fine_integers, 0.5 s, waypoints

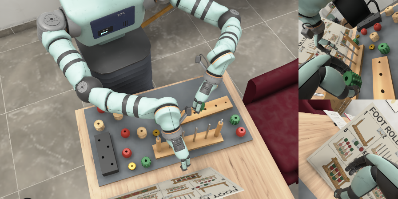R 726 -9 132, 0 0 -100, 100 -9 0, 46, tips 12 10 105, 17 69 106, 4 68 106. L 579 149 141, -1 0 -100, -56 83 0, 30, tips 13 -19 104, 18 -61 105, 3 -62 105. Camera 990 -202 1077, -47 18 -86, 44 90 -5
72580,-913,13174,-23133,-21237,-11,4586,1246,1008,10487,1729,6878,10563,352,6831,10555,57947,14899,14126,9211,-29985,-51,3036,1275,-1864,10412,1751,-6121,10475,346,-6200,10515

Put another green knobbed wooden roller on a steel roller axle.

65090,-11218,7057,-25948,-17628,40,4620,1256,980,10486,1726,6900,10564,355,6839,10551,65928,8642,21056,10351,-29631,12,1578,1356,-3143,10128,1698,-5248,10296,318,-5668,10396
